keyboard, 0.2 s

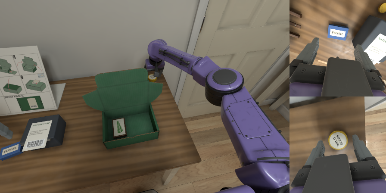R 47 532 627, -6 96 27, 98 0 21, 73. L -531 460 195, 0 100 0, 90 0 43, 93. Base. Camera 570, 0 76 65, 100 0 0

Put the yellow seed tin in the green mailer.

R> f12 w1 x3
